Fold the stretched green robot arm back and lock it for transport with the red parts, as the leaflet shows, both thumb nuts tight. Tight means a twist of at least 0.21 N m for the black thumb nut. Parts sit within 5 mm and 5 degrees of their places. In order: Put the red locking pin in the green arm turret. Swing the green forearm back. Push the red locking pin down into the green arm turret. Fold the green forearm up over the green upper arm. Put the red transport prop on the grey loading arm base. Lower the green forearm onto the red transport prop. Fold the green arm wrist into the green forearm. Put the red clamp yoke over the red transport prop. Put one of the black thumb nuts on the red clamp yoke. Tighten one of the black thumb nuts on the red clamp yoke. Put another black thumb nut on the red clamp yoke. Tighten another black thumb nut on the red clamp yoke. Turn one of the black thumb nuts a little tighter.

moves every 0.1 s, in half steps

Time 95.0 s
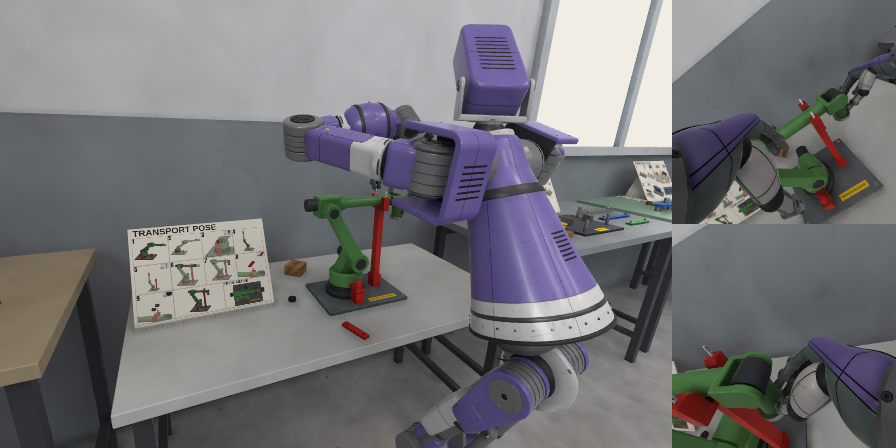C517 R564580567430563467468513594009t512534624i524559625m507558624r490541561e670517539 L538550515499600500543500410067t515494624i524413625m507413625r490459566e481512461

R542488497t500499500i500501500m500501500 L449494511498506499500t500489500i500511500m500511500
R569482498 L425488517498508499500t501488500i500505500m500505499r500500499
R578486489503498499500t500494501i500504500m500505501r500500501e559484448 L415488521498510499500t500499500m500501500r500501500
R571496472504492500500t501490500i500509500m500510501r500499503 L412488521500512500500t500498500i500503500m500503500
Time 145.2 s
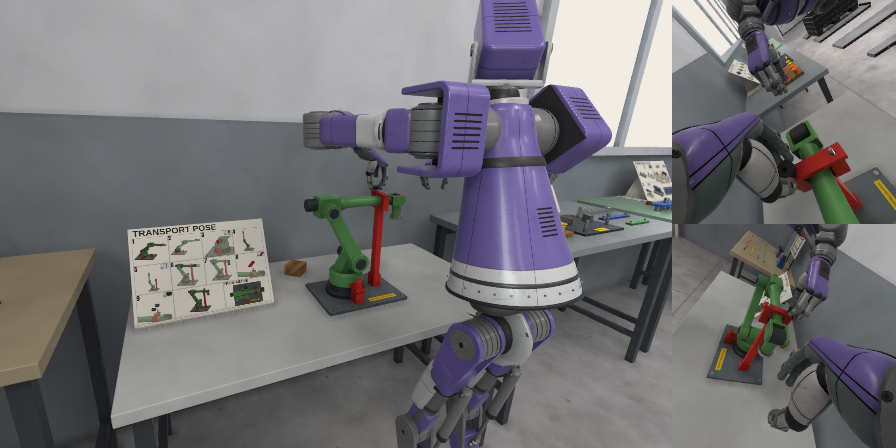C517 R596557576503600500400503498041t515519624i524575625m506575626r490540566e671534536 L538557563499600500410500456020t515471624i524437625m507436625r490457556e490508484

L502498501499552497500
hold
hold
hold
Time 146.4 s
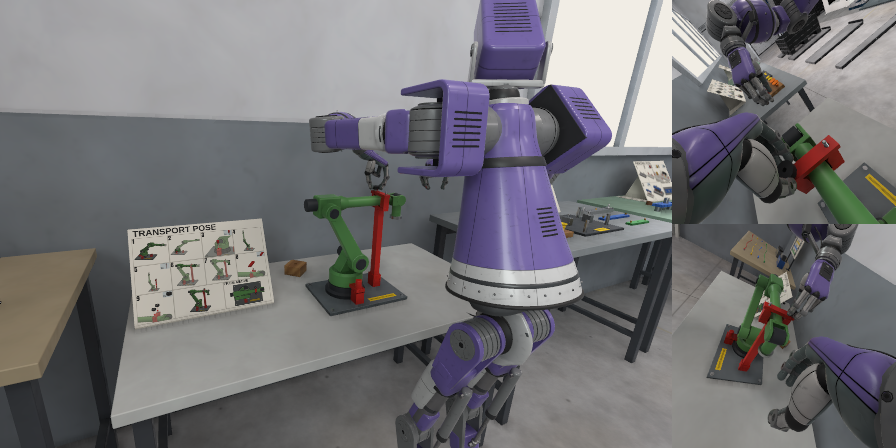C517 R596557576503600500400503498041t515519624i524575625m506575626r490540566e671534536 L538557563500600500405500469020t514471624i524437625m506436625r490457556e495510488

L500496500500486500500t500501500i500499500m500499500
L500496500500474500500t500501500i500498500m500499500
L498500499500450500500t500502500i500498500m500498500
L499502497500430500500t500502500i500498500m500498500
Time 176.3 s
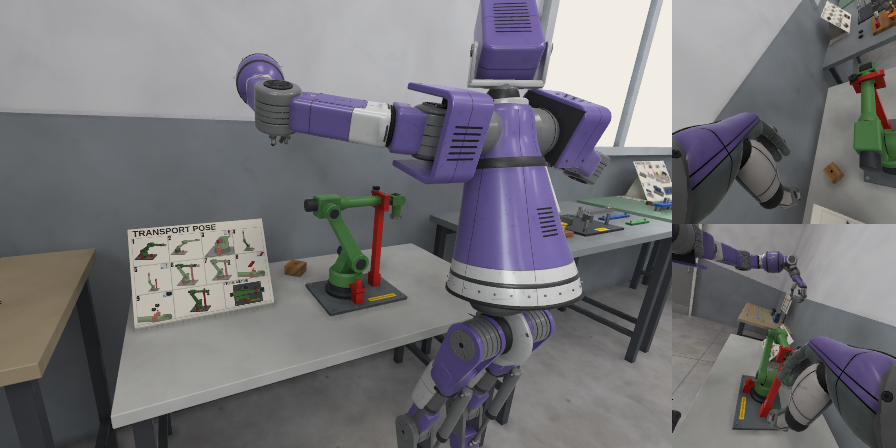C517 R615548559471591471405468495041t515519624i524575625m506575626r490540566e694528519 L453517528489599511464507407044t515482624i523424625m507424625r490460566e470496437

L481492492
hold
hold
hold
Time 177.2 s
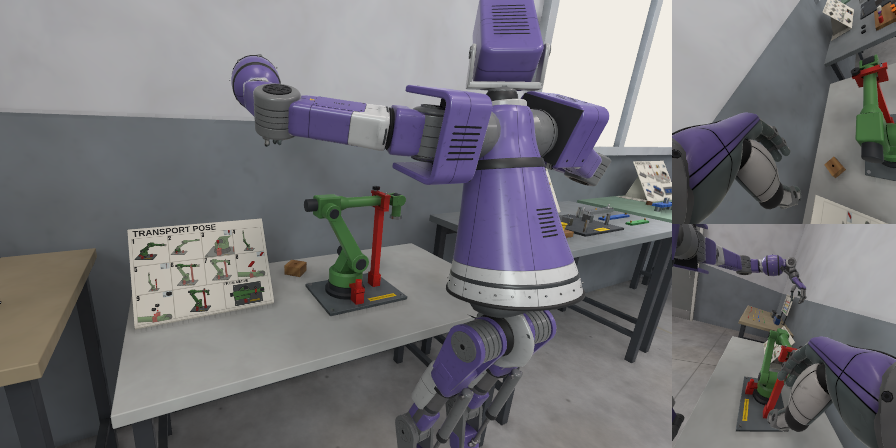C517 R616551558471591469405468495041t515519624i524575625m506575626r490540566e694530519 L451520528488599510465505407044t515482624i523424625m507424625r490460566e470500438

R500540500498500499500e502548505 L499542502498500499500e485566508
R500550500e500558504 L500550500e485576508
R500552500e498564504 L501550498e486576504
R501556498e496568500 L501554498e489574503
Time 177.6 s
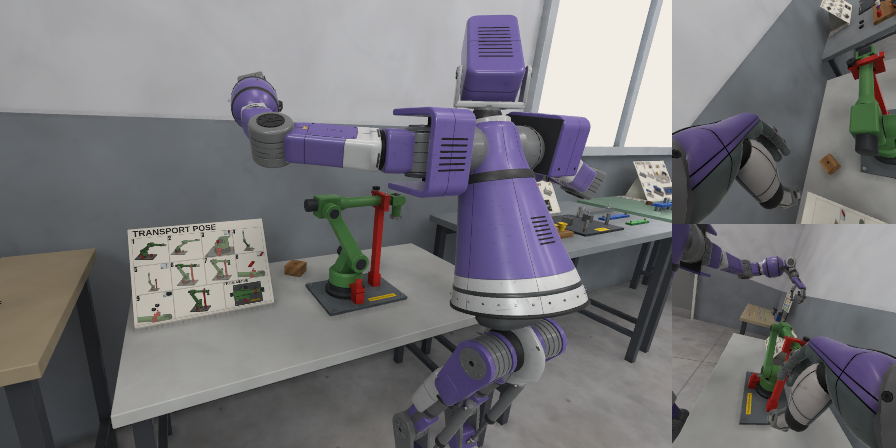C517 R616561558471590468405468496041t515519624i524575625m506575626r490540566e694542520 L451531528489599509465505407044t515482624i523424625m507424625r490460566e467515439

R501546498e496562503 L500546500e491564504
R500544500e496562503 L500544500e493562505
R500542500e495560504 L501540498e493560505
R500544500e495562502 L501542498e493560505
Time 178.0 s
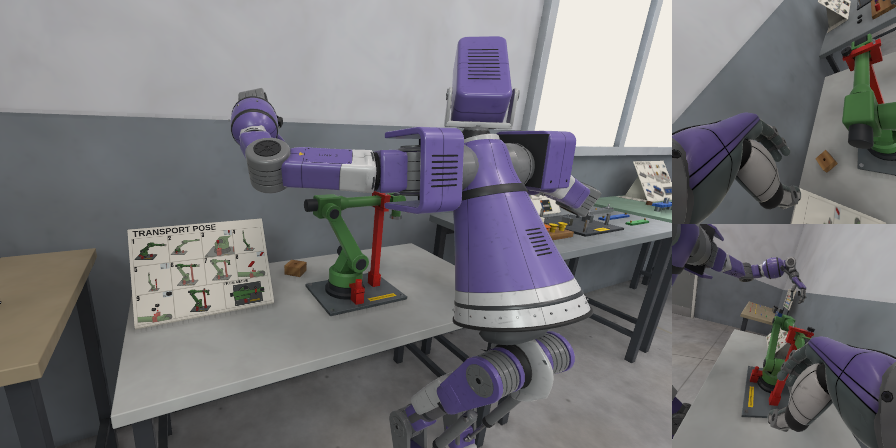C517 R616571558471590469405468495041t515519624i524575625m506575626r490540566e693555520 L451541528489599509465505407044t515482624i523424625m507424625r490460566e465528440

R500542500e495560502 L500542500e495558504
R500540500e495556502 L500540500502500501500e495554504
R500538500502500501500e496552503 L500536500e495550504
R500542500e495556502 L501542498e495552504
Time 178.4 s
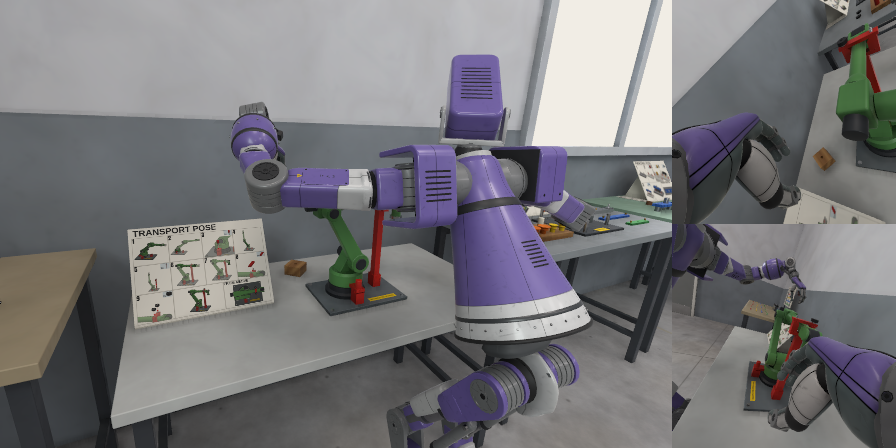C517 R616579558471591469405468495041t515519624i524575625m506575626r490540566e692567521 L451549528488599510465506407044t515482624i523424625m507424625r490460566e464539441

R500542500e495556502 L501542498e497552505
R500542500e495554502 L500542500e497552505
R498542499e495552502 L500540500e497552505
R500542500e495550502 L500540500e497550505
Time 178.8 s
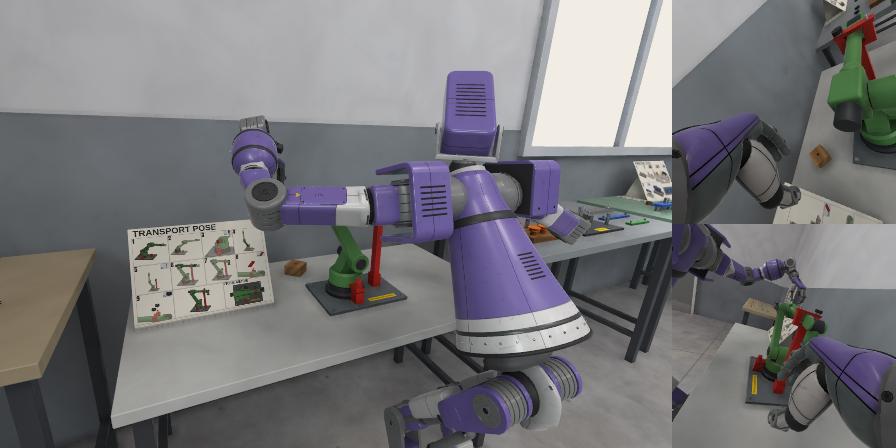C517 R616588558471591469405468495041t515519624i524575625m506575626r490540566e691578521 L451558527488599510465506407044t515482624i523424625m507424625r490460566e463550442

R500540500e495550502 L500540500e498548504
R500542500e495550502 L500542500e498548504
R500542500e495552502 L500542500e498550504
R500546500e493554501 L500544500e498554504
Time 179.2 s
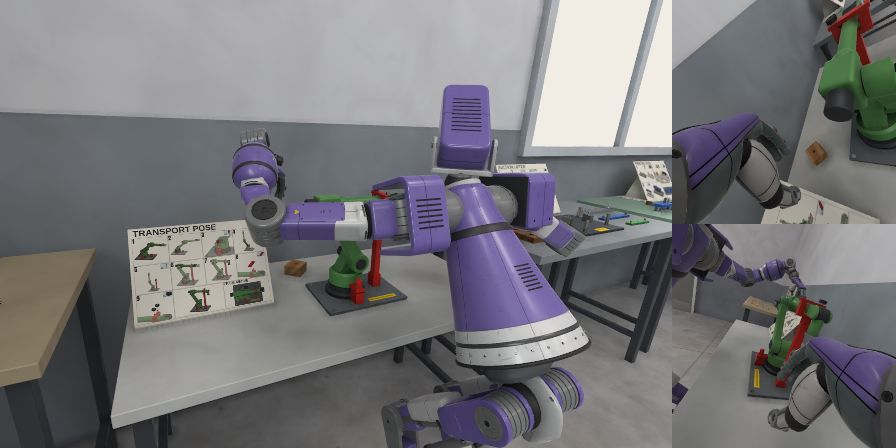C517 R616597558471591469405468495041t515519624i524575625m506575626r490540566e690589521 L451566527488599510465506407044t515482624i523424625m507424625r490460566e463560443

R500542500e493552501 L500542500502500501500e498552504
R500542500502500501500e493550501 L500542500e498552504
R500534500e495546502 L500534500e498548508
R500526500e495542504 L500526500e497544514
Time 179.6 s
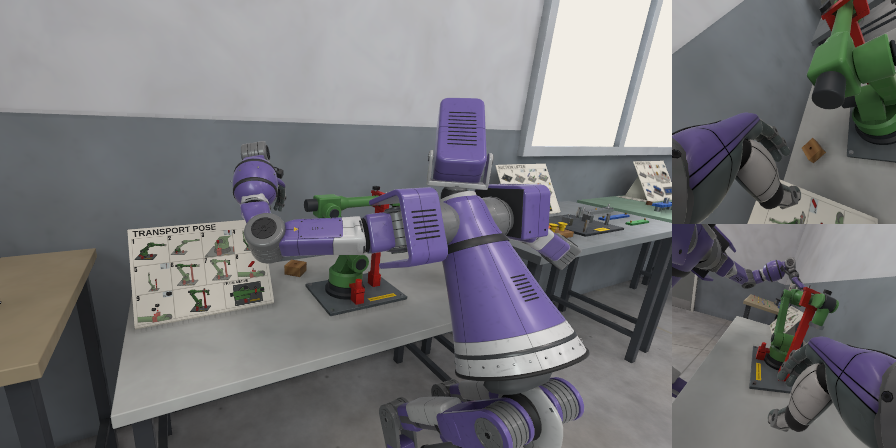C517 R616605558470591470406467495041t515519624i524575625m506575626r490540566e689599521 L451574527488599511465506407044t515482624i523424625m507424625r490460566e462571444

R500516500e495530506 L500516500e498532512
Re495516504 Le500516509
L501500498
hold
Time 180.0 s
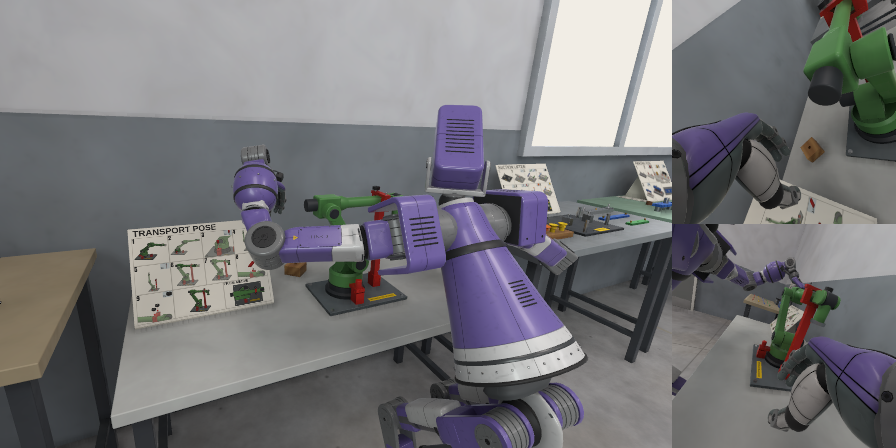C517 R616607558470591470406467495041t515519624i524575625m506575626r490540566e688604522 L451576527488599511465506407044t515482624i523424625m507424625r490460566e462575446

L500502500
hold
hold
B500502499
B500504498
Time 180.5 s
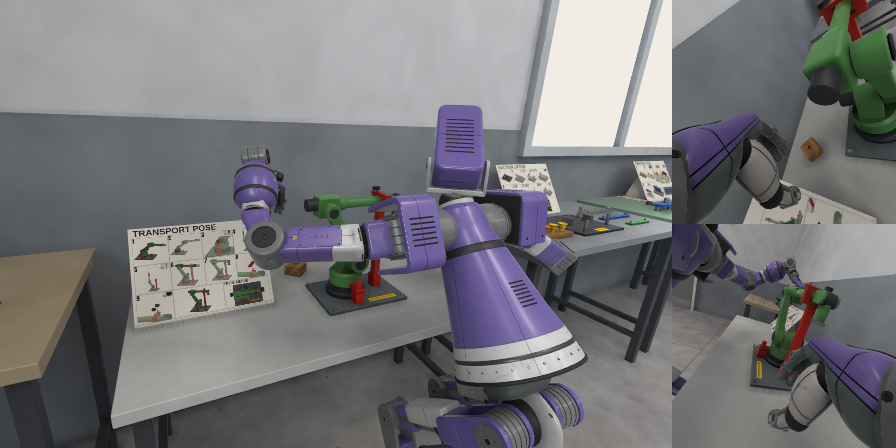C517 R616607558470591470406467495041t515519624i524575625m506575626r490540566e688604521 L451576527488599511465506407044t515482624i523424625m507424625r490460566e462575446

B500507497
B500510496
B500513495
B500516493
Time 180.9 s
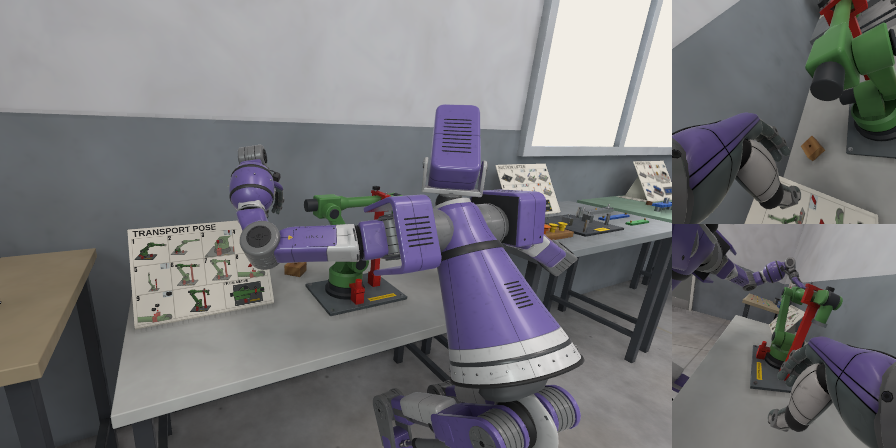C517 R614607556470591470406467496041t515519624i524575625m506575626r490540566e685604519 L448576527488599511464506407044t515482624i523424625m507424625r490460566e458575446

B499518492
B499521490
B500523489
B500525489
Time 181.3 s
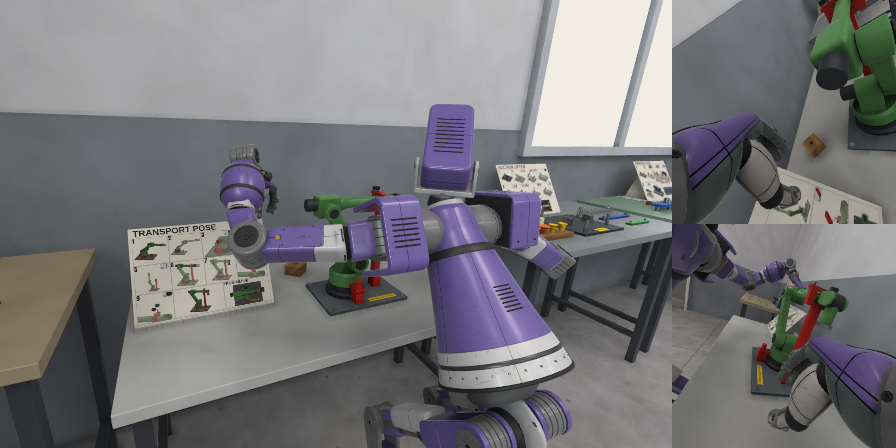C517 R609607552469591471405467499041t515519624i524575625m506575626r490540566e680604512 L443576527488599512461506408044t515482624i523424625m507424625r490460566e451575445

B500528488
B500530487
B500532486
B500534485
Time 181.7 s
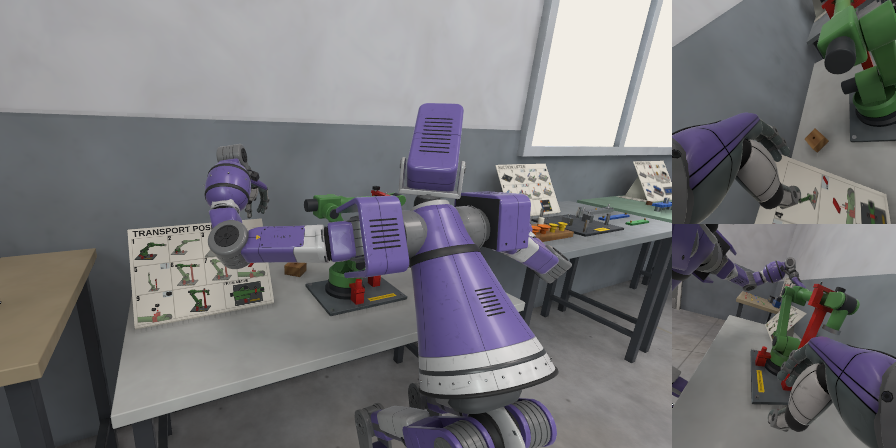C517 R602607546468591472405467502041t515519624i524575625m506575626r490540566e671604504 L435576527489599512458506410044t515482624i523424625m507424625r490460566e440575445

B500536484
B500537483
B500538483
B500539483
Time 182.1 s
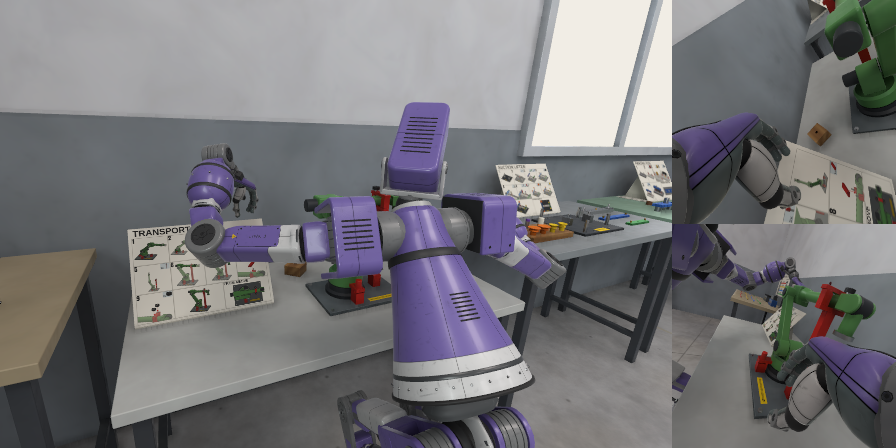C517 R593607539467591474406467507041t515519624i524575625m506575626r490540566e660604493 L425576528489599512453506412044t515482624i523424625m507424625r490460566e426575446

B500540482
B500541482
B500541482
B500542482
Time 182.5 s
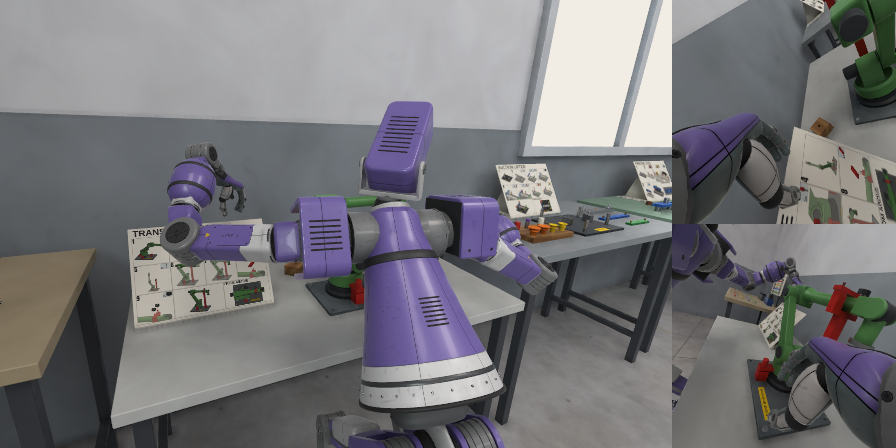C517 R582607531465591476406467512041t515519624i524575625m506575626r490540566e647604483 L414576530490599513449506414044t515482624i523424625m507424625r490460566e411575448

B500542481
B500542481
B500541482
B500540482
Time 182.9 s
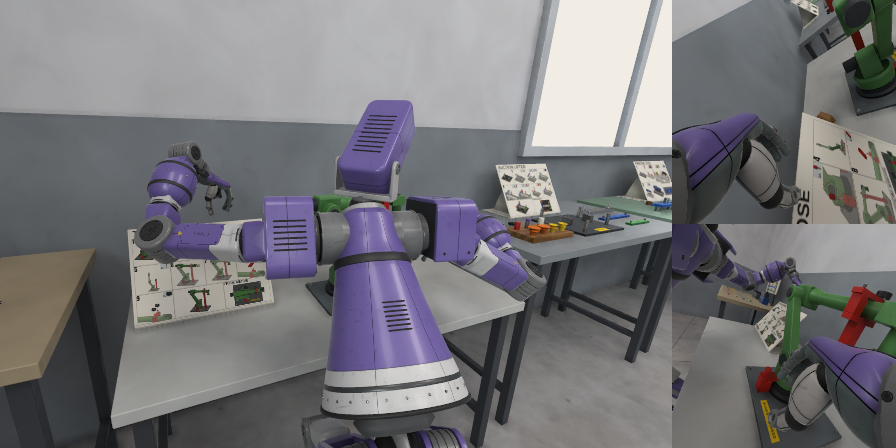C517 R571607524464591477407468517041t515519624i524575625m506575626r490540566e633604472 L403576532491599513444506417044t515482624i523424625m507424625r490460566e396575450

B500541482
R498500499 B500539483
B500539483
B500538483
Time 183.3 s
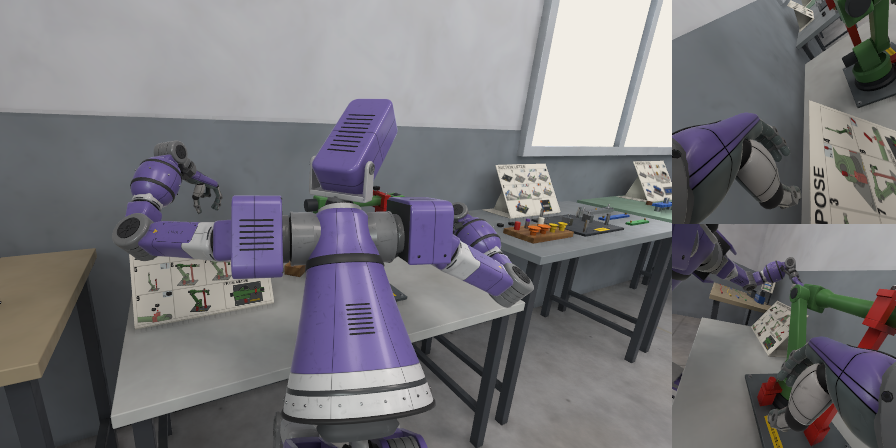C517 R560607518463591479408467521041t515519624i524575625m506575626r490540566e619604463 L393576534491599514440506420044t515482624i523424625m507424625r490460566e381575453

B500536484
B500534485
B500532485
B500531486
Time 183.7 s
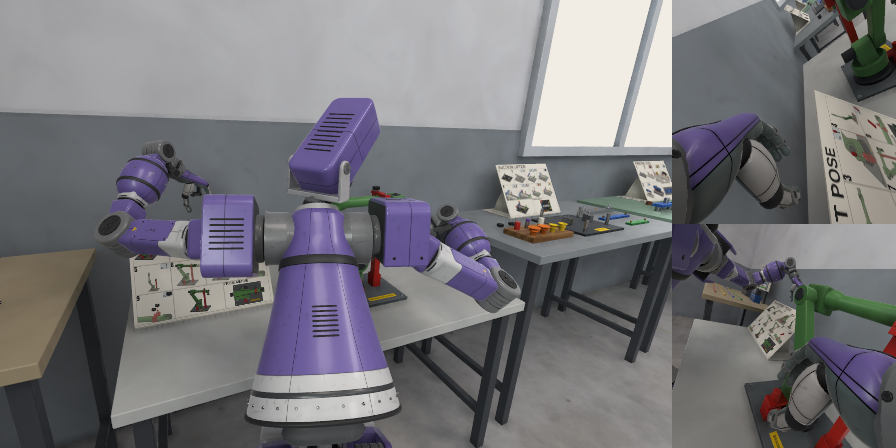C517 R550607513462591481409467525041t515519624i524575625m506575626r490540566e607604456 L384576537492599514437506423044t515482624i523424625m507424625r490460566e368575456

B500529487
B499526489
B499523490
B500521491
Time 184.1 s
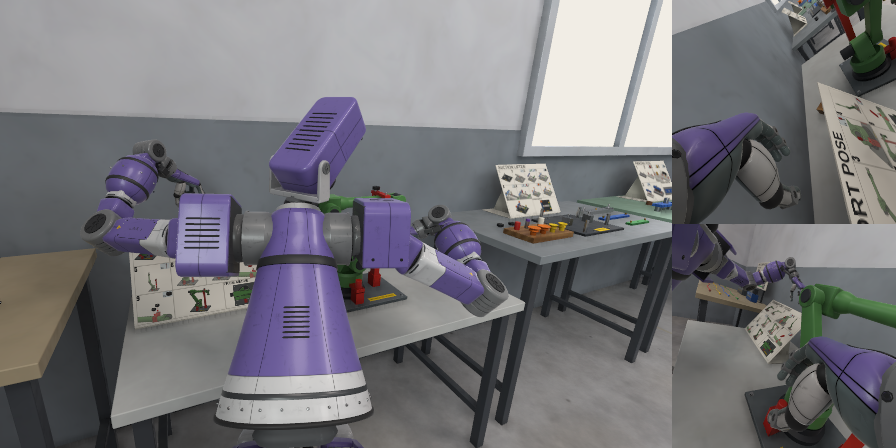C517 R542607510462591482410468529041t515519624i524575625m506575626r490540566e597604450 L377576539493599515434506425044t515482624i523424625m507424625r490460566e359575459

B500519491
B500517492
B500514494
B500510496
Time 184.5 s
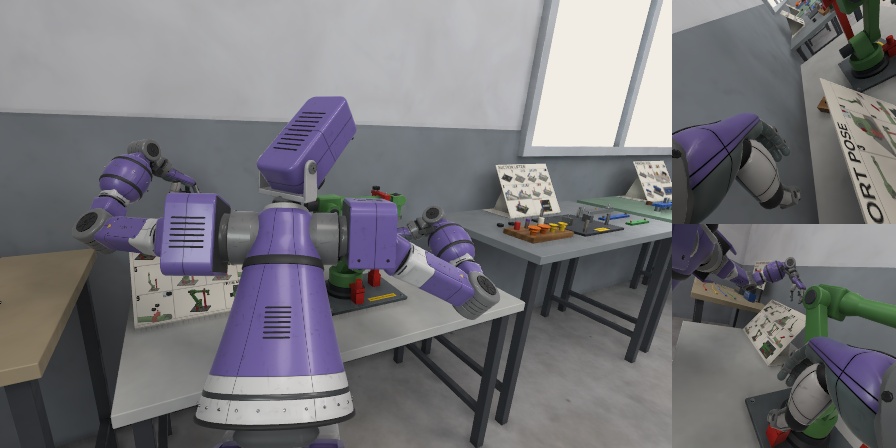C517 R537607508461591483410468531041t515519624i524575625m506575626r490540566e590604447 L372576541493599515432506427044t515482624i523424625m507424625r490460566e352575461

B500507497
B500505498
hold
hold
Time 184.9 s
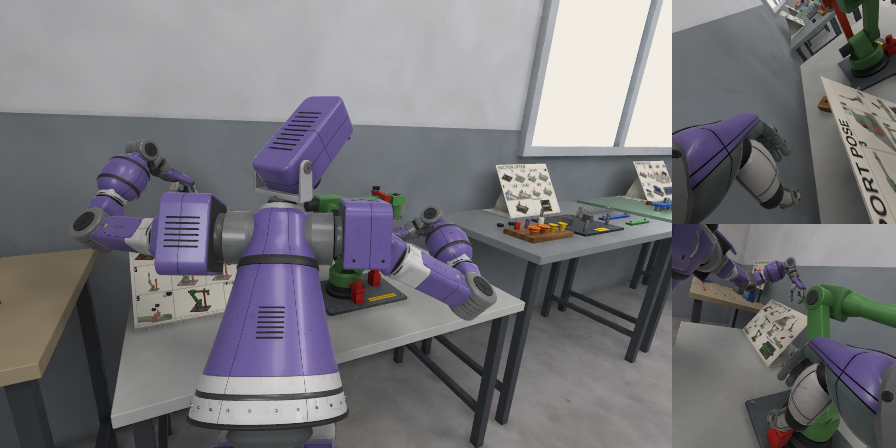C517 R535607507461591483411468531041t515519624i524575625m506575626r490540566e588604446 L371576541493599515432506427044t515482624i523424625m507424625r490460566e350575461

hold
L471500482494490508500
L440502464486478513500
L425500454484472517500
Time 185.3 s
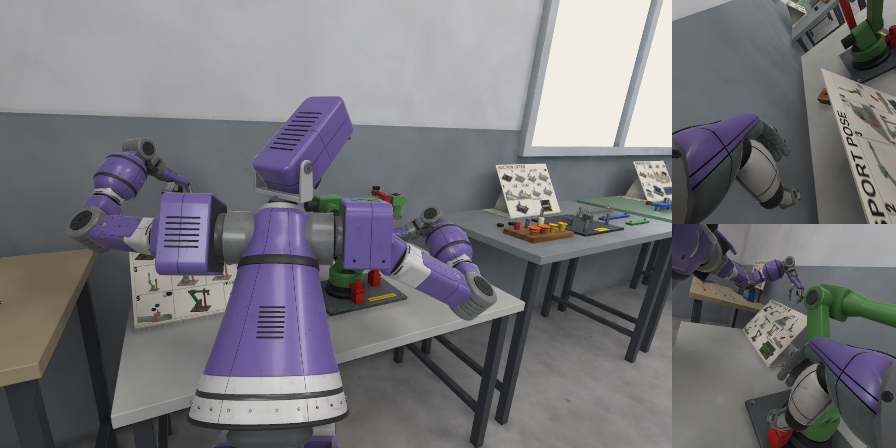C517 R535607507461591483411467531041t515519624i524575625m506575626r490540566e588604446 L365576537488599510437500422044t515482624i523424625m507424625r490460566e349574459

L425502454484474518500
L425514463485478512500
L425530472489482503500
L421548479493486496500
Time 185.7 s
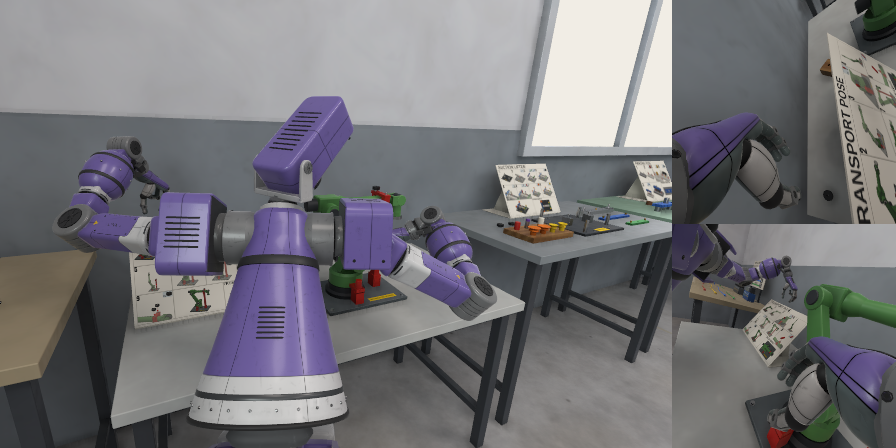C517 R535607507461591483411467531041t515519624i524575625m506575626r490540566e588604446 L349579529479598497451487414044t515482624i523424625m507424625r490460566e347571452

L422558486496492491500
L429570497500496487500
L441578505501498485500
L455586512503500486500
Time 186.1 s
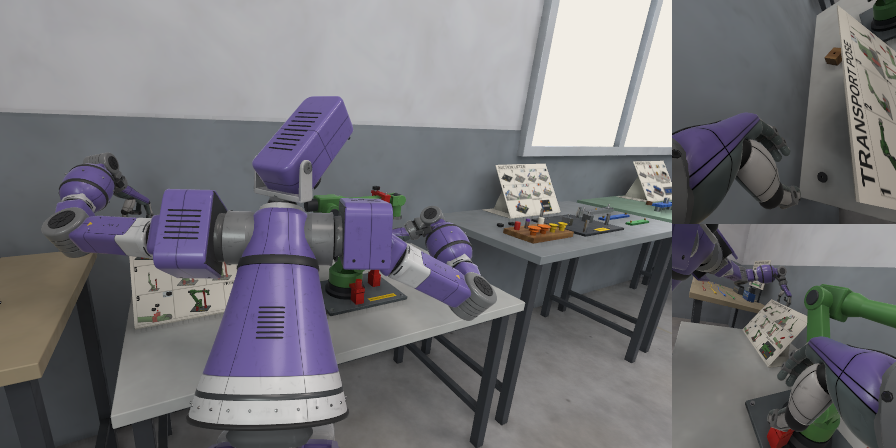C517 R535607507461591483411467531041t515519624i524575625m506575626r490540566e588604446 L335593528488599495454490412044t515482624i523424625m507424625r490460566e346572447

L467592519504504484500
L476598524506506485500e506530519
L483600527506508485500e510532528
L487600529506508485500e516540542
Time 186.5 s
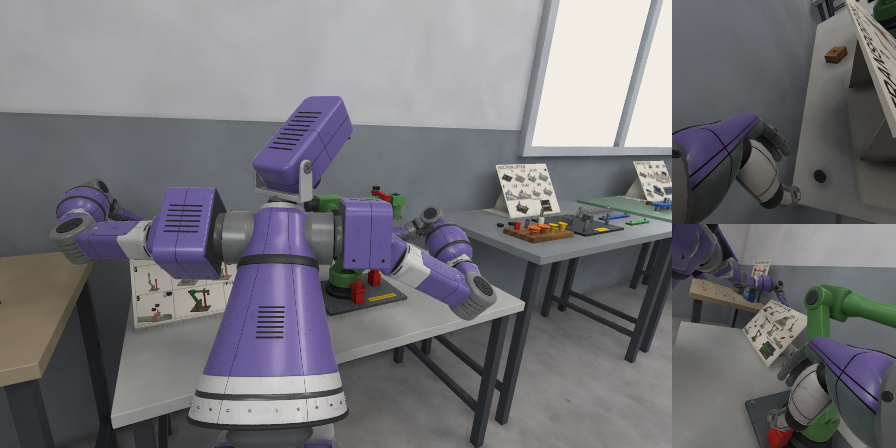C517 R535607507461591483411467531041t515519624i524575625m506575626r490540566e588604446 L330613532500600498450498414044t515482624i523424625m507424625r490460566e348578450

L489594530506506485500
L493560517504504493500
L499524506501502498500
hold
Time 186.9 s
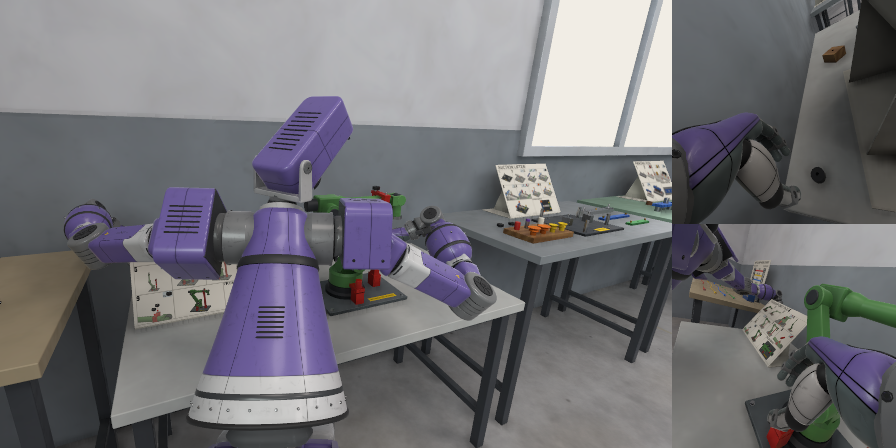C517 R535607507461591483411468531041t515519624i524575625m506575626r490540566e588604446 L328626536507600501447504415044t515482624i523424625m507424625r490460566e351584458

hold
hold
hold
L497500501
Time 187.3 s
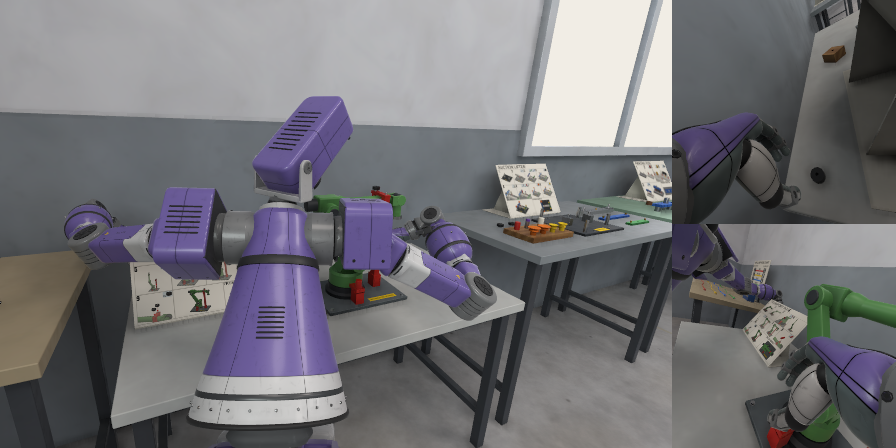C517 R535607507461591483411468531041t515519624i524575625m506575626r490540566e588604446 L328626536507600500447504415044t515482624i523424625m507424625r490460566e351584458

hold
hold
L502498501
hold
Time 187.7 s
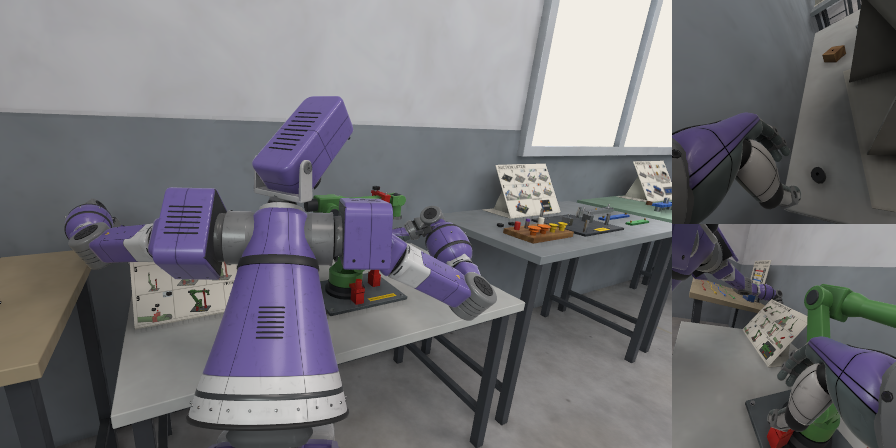C517 R535607507461591483411468531041t515519624i524575625m506575626r490540566e588604446 L328626537507600500447504415044t515482624i523424625m507424625r490460566e351584458

hold
L506524505504492497500
L511548513505482496500
L515562515505478496500
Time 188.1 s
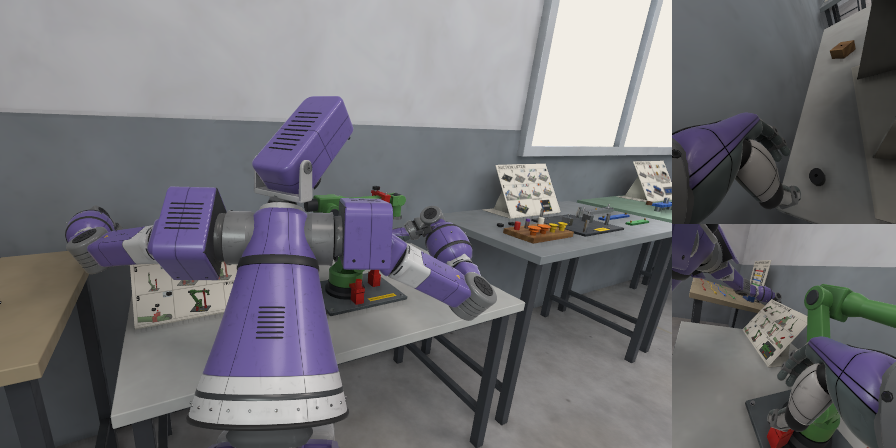C517 R535607507461591483411468531041t515519624i524575625m506575626r490540566e588604446 L330632538508600503454506411044t515482624i523424625m507424625r490460566e351586456

L519560512505480496500
L528562499504488497500
L536558487
L527550487
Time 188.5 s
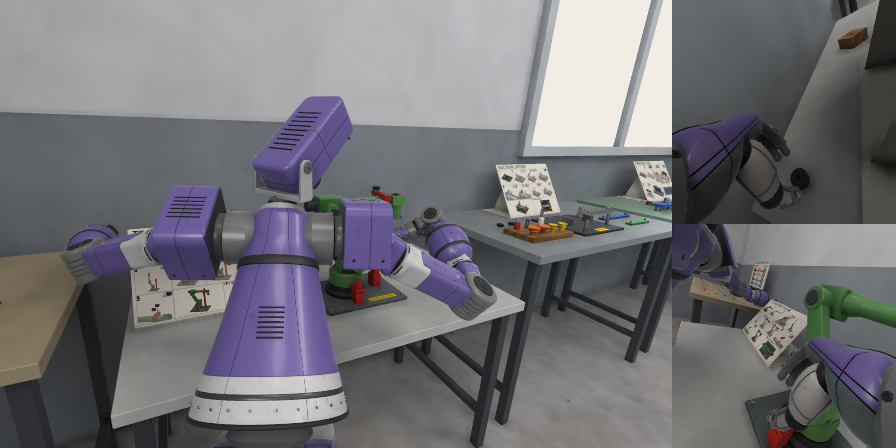C517 R535607507461591483411467531041t515519624i524575625m506575626r490540566e588604446 L336645538509599505461509408044t515482624i523424625m507424625r490460566e350590449

L513540493
L503528499
L500520500
L500512500
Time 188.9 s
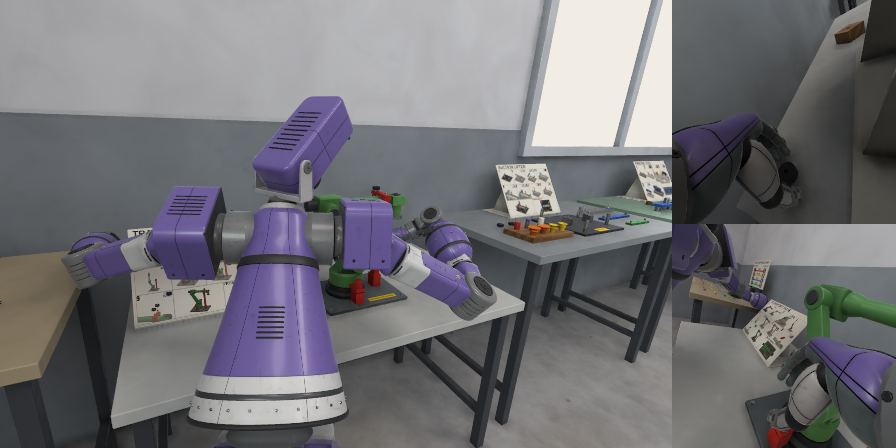C517 R535607507461591483411467531041t515519624i524575625m506575626r490540566e588604446 L337650537510599506461509408044t515482624i523424625m507424625r490460566e351593449

hold
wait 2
Lt500495500i500506500m500505500
Lt500489500i500511500m500511500
Lt500489500i500512500m500512500
